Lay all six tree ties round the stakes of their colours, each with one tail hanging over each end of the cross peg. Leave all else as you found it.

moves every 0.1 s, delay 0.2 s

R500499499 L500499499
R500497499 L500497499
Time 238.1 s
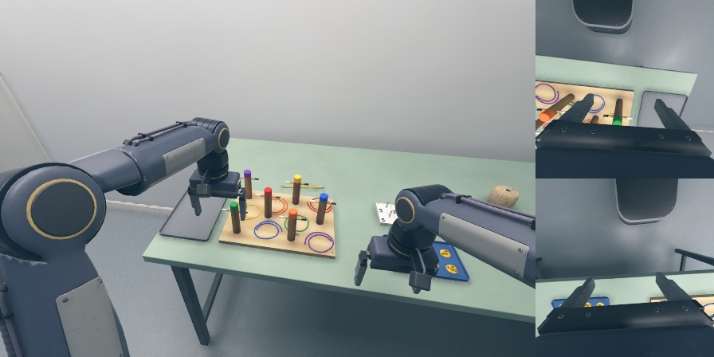C537 R562627327500600500401500514110e577537257 L466617370500600500401500514110e438543299 E508537

R500490499e500491501 L500490499e500491501
R500481499e500482501 L500481499e500482501
R500474499e500476500 L500474499e500476500
R500472499e500477499 L500472499e501477500
R500475499e500478500 L500475499e501478500
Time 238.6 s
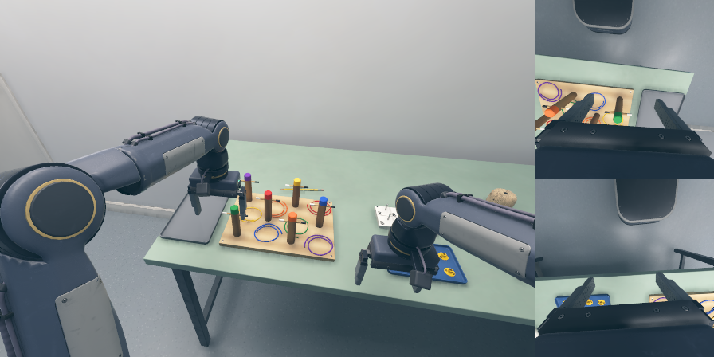C537 R562626327500600500401500514110e577538257 L466616370500600500401500514110e438545298 E508537

R500478499e500478501 L500477499e500479501
R500481499e500479502 L500480499e500479501
R499485499e499480504 L500485499e500480502
hold
hold
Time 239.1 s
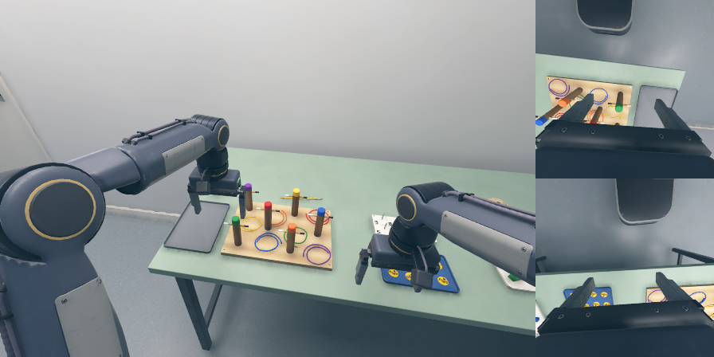C537 R562626327500600500401500514110e577538256 L466615370500600500401500514110e438544298 E508537

L499500499
hold
hold
R500499499 B501499500
B508496499
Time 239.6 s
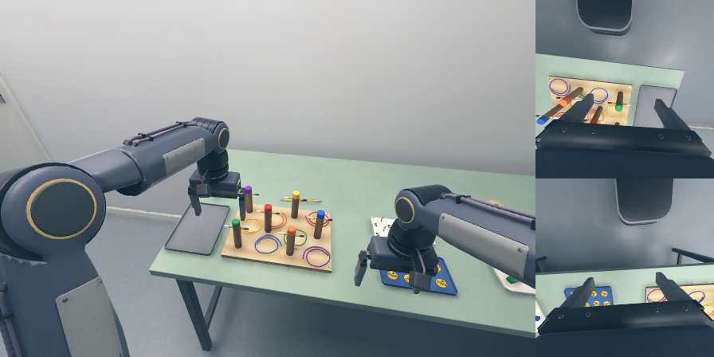C537 R562627327500600500401500514110e577537257 L466617370500600500401500514110e438543299 E508537

B520491499
B534485498
B545480497
B552476497
B556474497
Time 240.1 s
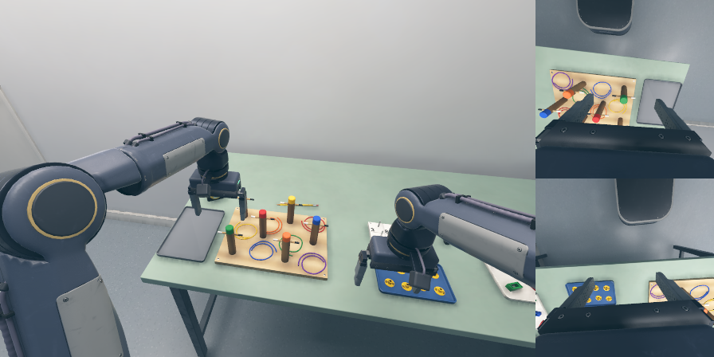C536 R562627328500600500401500514110e576537256 L466616371500600500401500514110e437543297 E508537

B559473497
B556475496
B554476496
B546479497
B536484498
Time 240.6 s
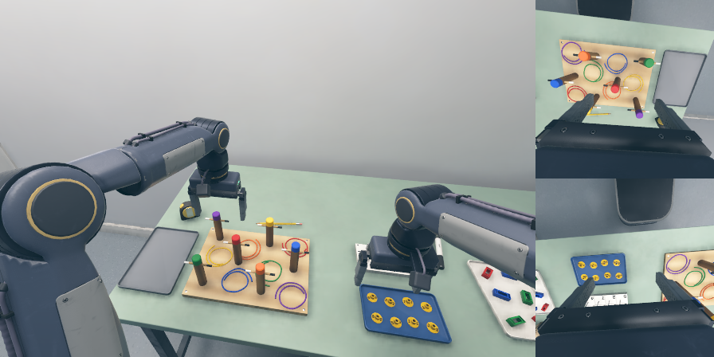C537 R562627327500600500401500514110e575537254 L466617370500600500401500514110e436543296 E508537

B523490499
B511495499
hold
hold
hold
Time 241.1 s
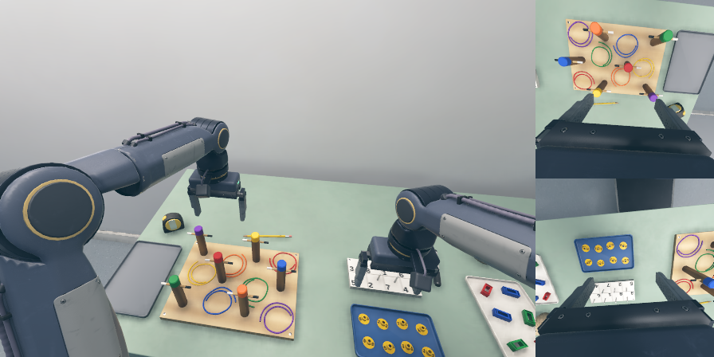C537 R561627326500600500401500514110e576537256 L466617369500600500401500514110e437543297 E508537

hold
hold
hold
hold
E504507
E514523
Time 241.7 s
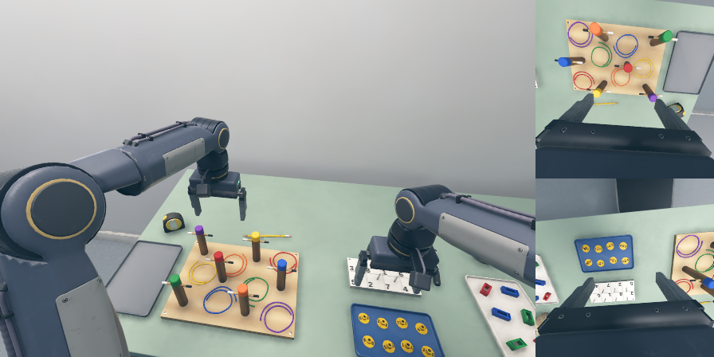C537 R562627327500600500401500514110e577537257 L466617370500600500401500514110e438543299 E508537

E523538
E524539
hold
hold
hold
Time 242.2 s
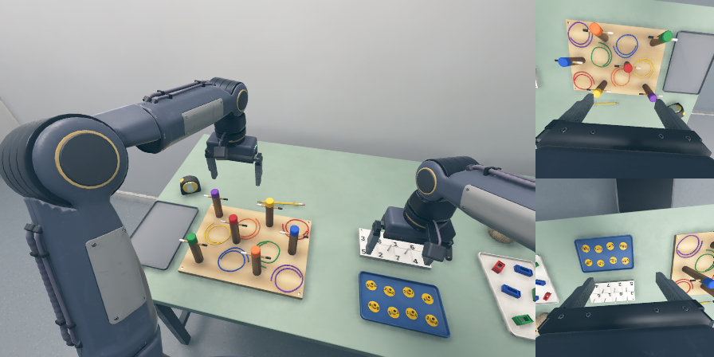C544 R569624323500600500402500522110e579534252 L478614374500600500402500522110e443541305 E513544

hold
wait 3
L500499497500500500460
L502497493500500500460
L505493483500500500460
L508489474
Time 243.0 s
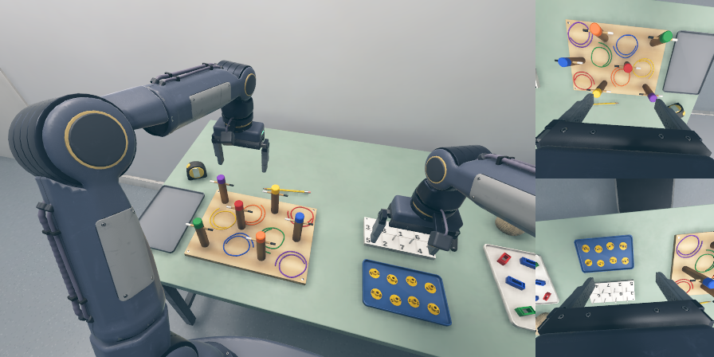C546 R571623323500600500403500524110e579533251 L480613374500600500403500524110e445540306 E514546

L509488469500500500460
L509488470500500500460
L506492479500500500460
L503496489500501500473
hold
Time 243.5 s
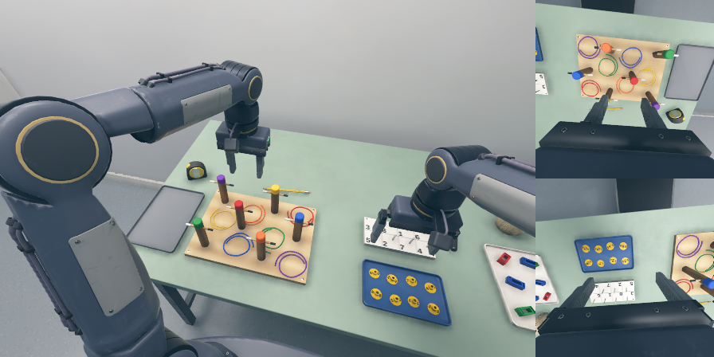C546 R571623323500600500403500524110e579533251 L484609363500600500403500524051e442536298 E514546

L500499498
hold
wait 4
L499498499
hold
hold
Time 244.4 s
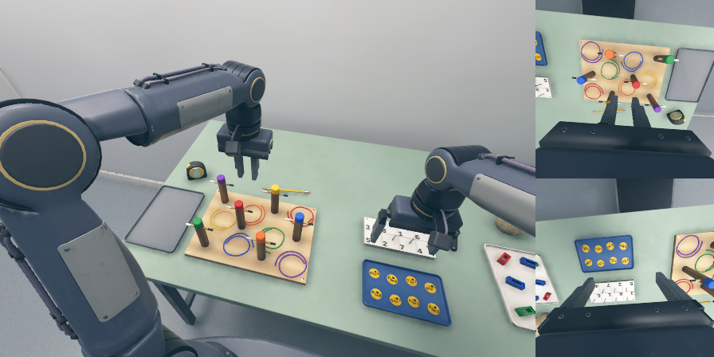C546 R571623323500600500403500524110e579533251 L485608360500600500403500525024e441535296 E514546

hold
L499501500500499500490
L498504502
L495512507500499500500
L492521513500498500500
L488530520500497500500
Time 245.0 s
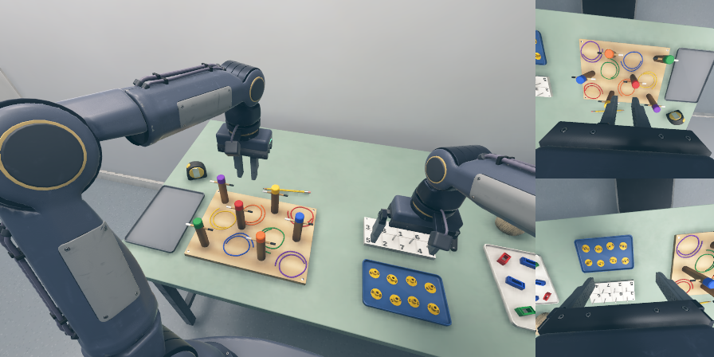C546 R571623323500600500403500524110e579533251 L485608360500600500403500524024e441536297 E514546

L486535524501496500500
L485539526501496500500
L486541524500496500500
L489541518500497500500
L492542512501498499500
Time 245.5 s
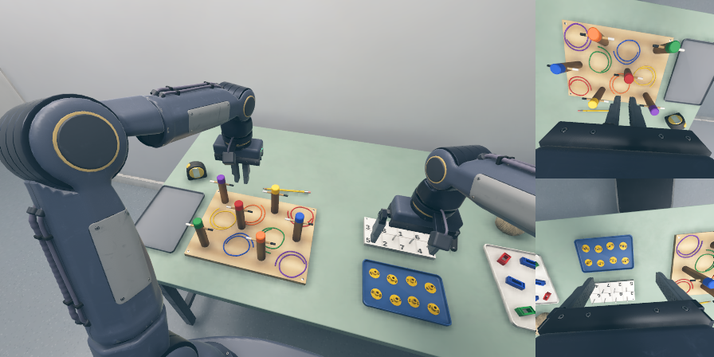C546 R571623323500600500403500524110e579533251 L479624371500600500402500519014e444540306 E514546

L496542506
L498540502
L500536500
L499531499
L500519499
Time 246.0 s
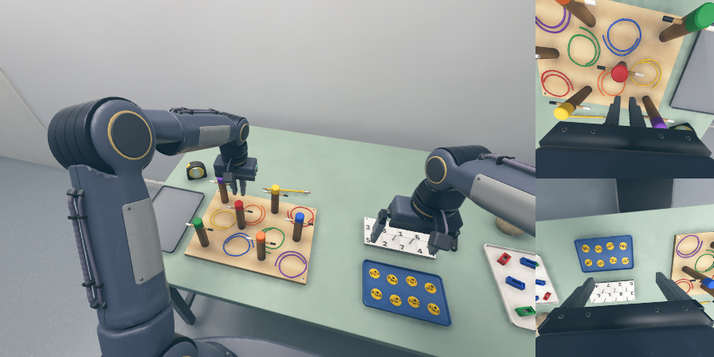C546 R571623323500600500403500524110e579533251 L475646377501600500401501515014e446547316 E514546

L500509499
L500502499
hold
hold
L500501499500501500500
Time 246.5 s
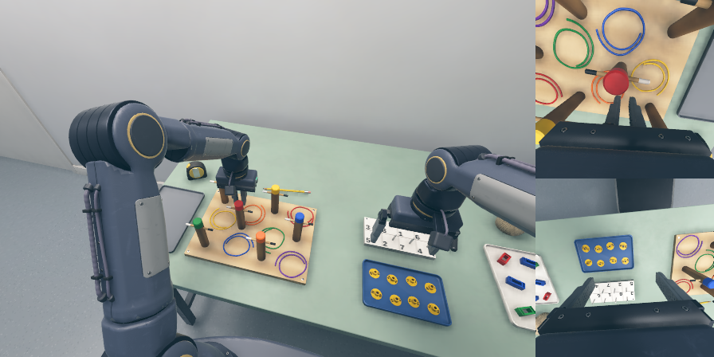C546 R571623323500600500403500524110e579533251 L475655377500600500401500515014e447550320 E514546

L500504499500503501500
L500512498500505501500
L500518498500505500500
L499523498500504500500
L499523499
L499519499500500500500
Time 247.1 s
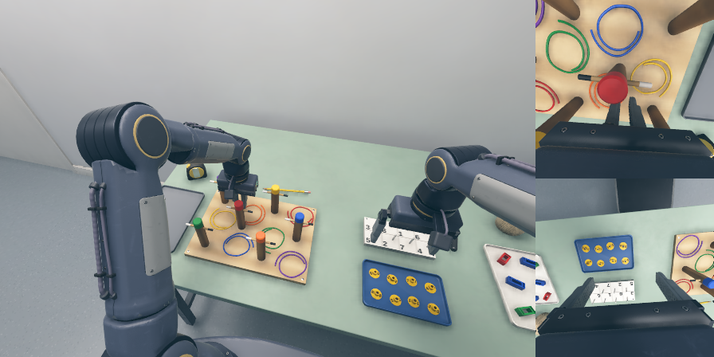C546 R571623323500600500403500524110e579533251 L475660377500600500402500521014e448552322 E514546

L500514499
L500508499
L500504499
hold
hold
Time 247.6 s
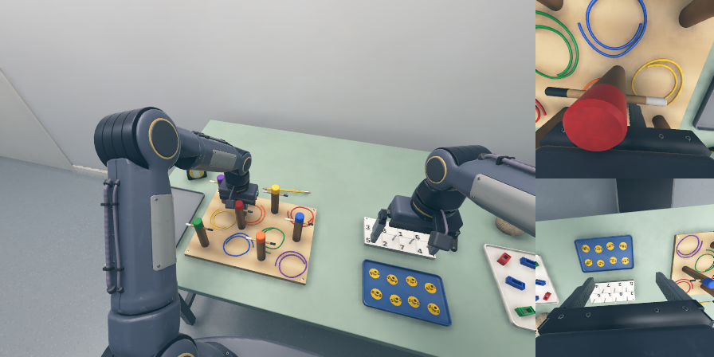C546 R571623323500600500403500524110e579533251 L475669377500600500403500522014e449556327 E514546

hold
L500499499500500500486
hold
hold
hold
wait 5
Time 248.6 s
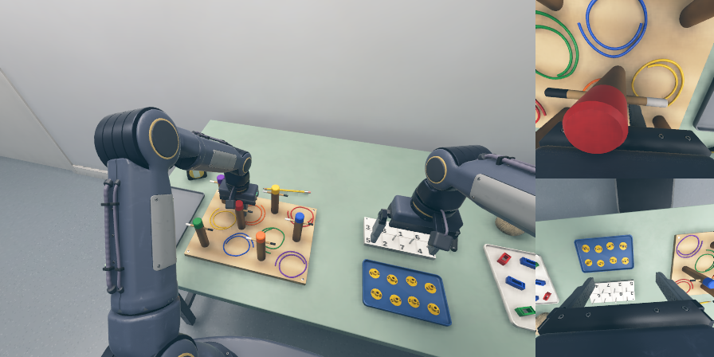C546 R571623323500600500403500524110e579533251 L475669377500600500403500522013e449556326 E514546

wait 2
L499497500
L499492500
L500482499
L501471499
L502461504
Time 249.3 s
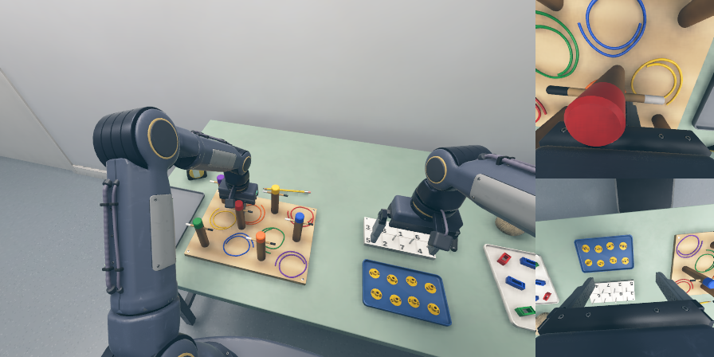C546 R571623323500600500403500524110e579533251 L475668377500600500402500522003e449555326 E514546

L502454510
L503450514
L503448513
L502446508
L500446502
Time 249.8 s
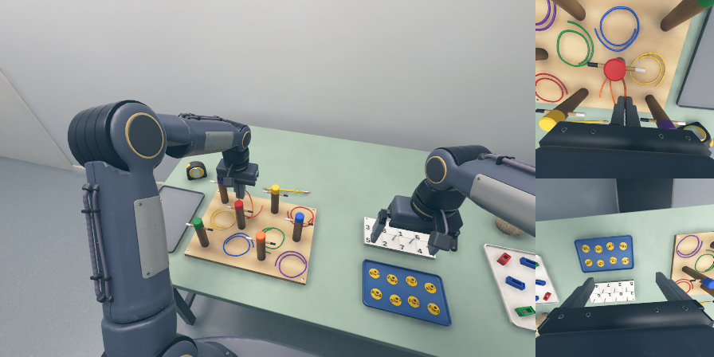C546 R571623323500600500403500524110e579533251 L476648381500600500403500522003e447549319 E514546

L500445500
L500446499
L500450498
L501453495500501500500
L502465485500505500500
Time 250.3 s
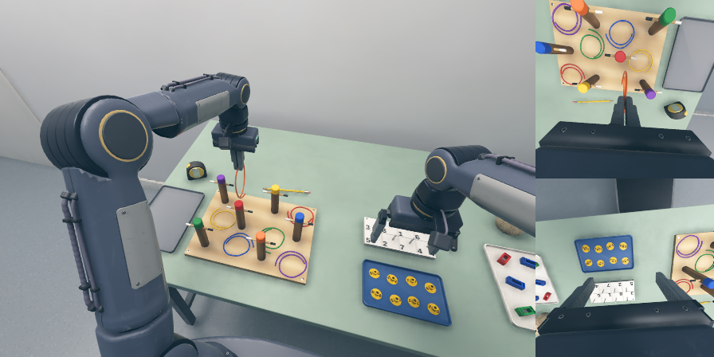C546 R571623323500600500403500524110e579533251 L476620383500600500403500522003e446544313 E514546

L505478474500510500500
L507489461500514500500
L509496453500516500500
L510499447500518500500
L511499446500519500500
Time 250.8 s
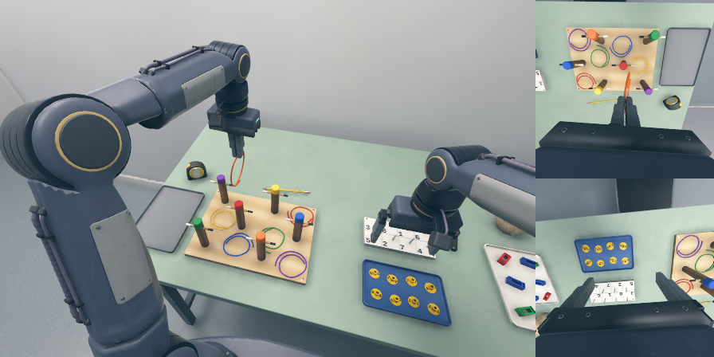C546 R571623323500600500403500524110e579533251 L478604373500600500406500534003e443538303 E514546

L511499446499520500500
L511499446499520500500
L510500447499519500500
L510500447500519500500
L509500452500517500500
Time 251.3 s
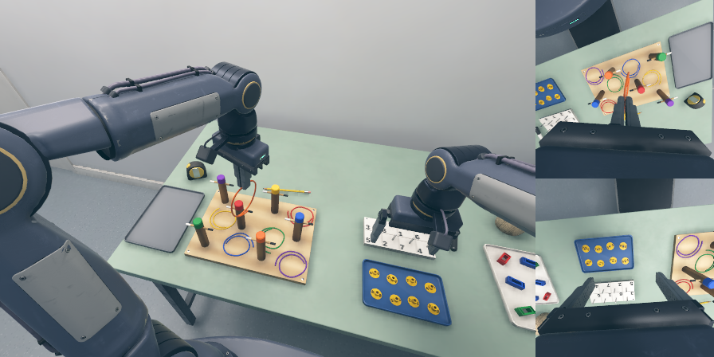C546 R571623323500600500403500524110e579533251 L484604346500600500423500564003e435533286 E514546

L508499461499513500500
L505499476499508500500
L503499487499504500500
L501499495500502500500
L500499498
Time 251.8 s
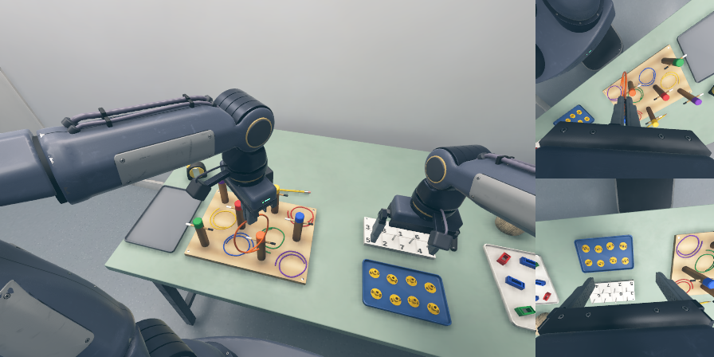C546 R571623323500600500403500524110e579533252 L489604325500600500442500582003e429533276 E514546

L499500499500500500500
hold
hold
L500499499
hold
hold
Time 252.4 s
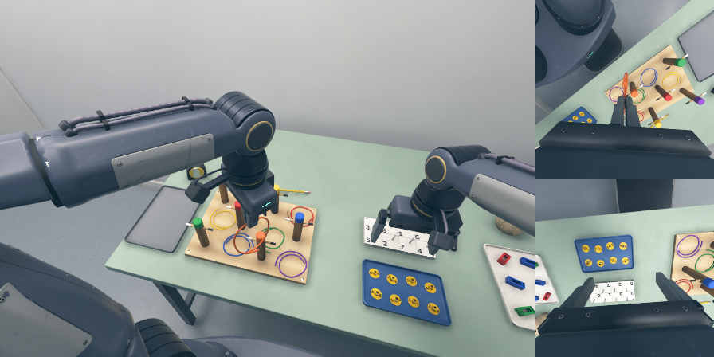C546 R571623323500600500403500524110e579533252 L489604324500600500444500583003e429533275 E514546

hold
hold
hold
L500502499
L500506500
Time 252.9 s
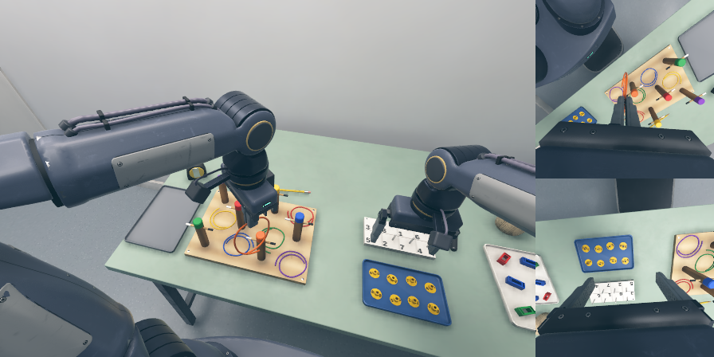C546 R571623323500600500403500524110e579533252 L489604324500600500444500583003e429533275 E514546

L500516502
L501526503
L500536503
L500541504
L500542505
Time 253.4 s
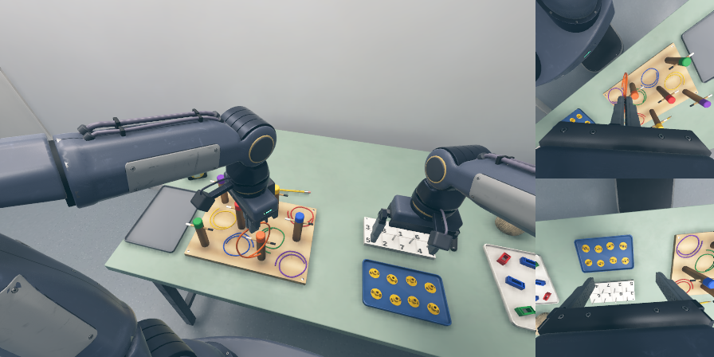C546 R571624323500600500403500524110e579533252 L489612325500600500444500583003e430533277 E514546

L500541506
L499533510
L499524516
L500514521
L501509524
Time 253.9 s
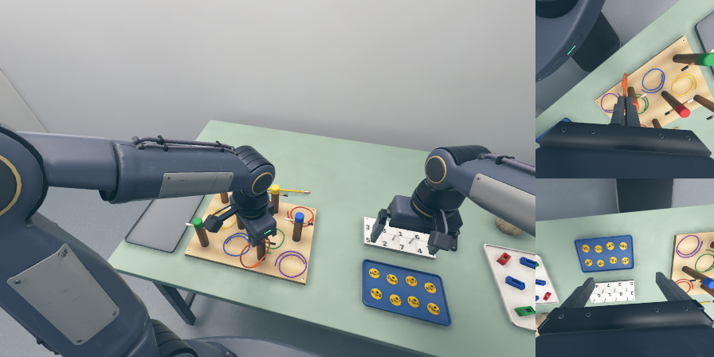C546 R571623323500600500403500524110e579533251 L489632329500600500444500583003e436533287 E514546

L504505524
L507504524
L510504521
L511506519500502500500
L510509516501509500500
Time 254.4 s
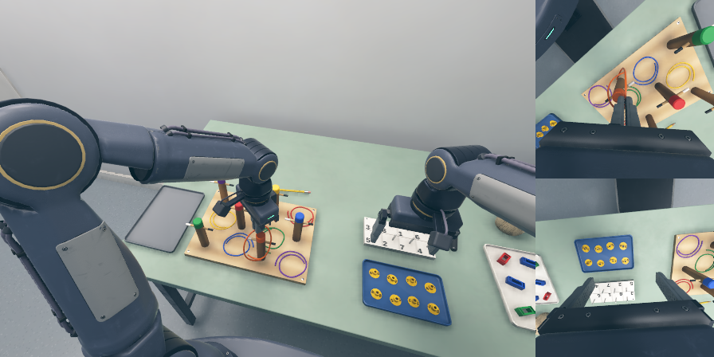C546 R571623323500600500403500524110e579533251 L491637342500600500444500583003e441536297 E514546

L507511514501517500500
L503512510500525499500
L500514507500529499500
L498515504500528500500
L498515500501524500500
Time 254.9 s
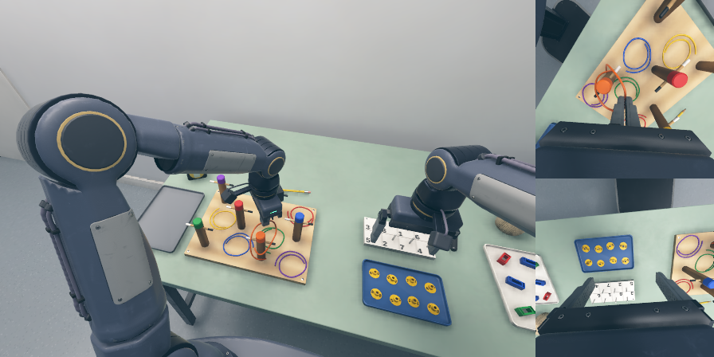C546 R571623323500600500403500524110e579533251 L495642350500600500468500595003e446540306 E514546

L498512499500516500500
L499507499500509500500
L499502499
hold
hold
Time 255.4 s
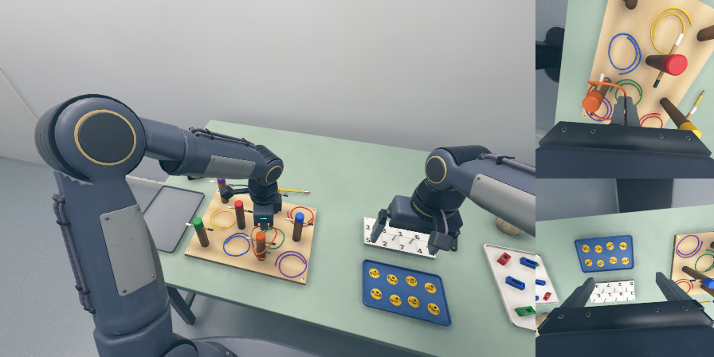C546 R571623323500600500403500524110e579533251 L494648350500600500499500600003e445543311 E514546

hold
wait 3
L500500499500500500512
hold
hold
hold
